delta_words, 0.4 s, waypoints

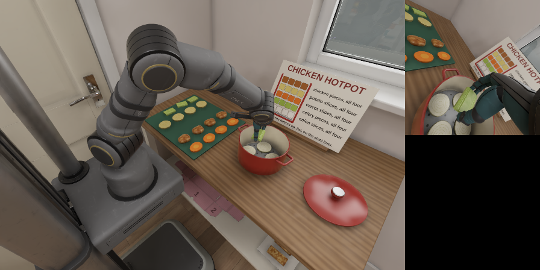R 182 502 560, 0 100 0, 47 0 88, 51, tips 12 7 105, 18 71 106, 3 71 105. Base. Camera 625, -3 67 74, 100 4 0

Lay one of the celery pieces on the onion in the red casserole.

R left 12 down 37 away 6 tipaway 0 close 15t500506500i500497500m500498500
